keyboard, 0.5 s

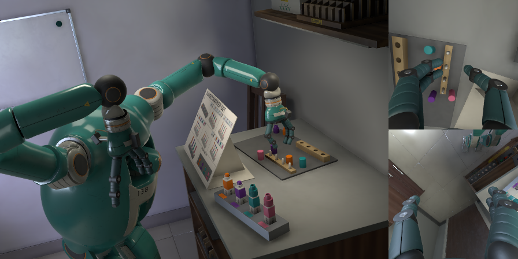R -222 486 920, 0 100 0, 38 0 93, 126, tips 0 -75 146, 12 74 147, -12 74 147. L 231 704 1508, 8 98 -17, -88 -1 -48, 40, tips 0 29 145, 12 -28 146, -12 -28 146. Base. Camera 832, -5 37 93, 99 14 0

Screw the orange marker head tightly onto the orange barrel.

L> d31 f10 w114 k3 q15 l2
